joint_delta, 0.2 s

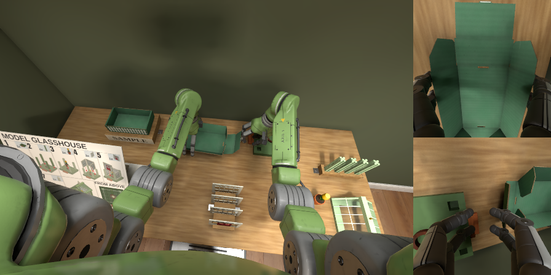R joints -1 6 30 68 150 129 50, 534 -123 832, 1 27 -96, 3 96 27, 28, tips 18 -22 147, 18 21 147, -18 22 147, -18 -22 147. L joints -8 1 40 58 42 -122 -132, 522 134 803, 0 0 -100, 100 -4 0, 126, tips 19 84 139, 18 -86 138, -18 -87 138, -18 88 138. Torso joints 732. Base. Head 8 60. Camera 99 9 1561, 49 7 -87, 14 -99 0

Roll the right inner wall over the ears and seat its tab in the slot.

R497521483487536483512501i500501500m500500500r500500500 L500507501493502498512500t500489506i500516507m500517507r500482507 B500500500 E500499
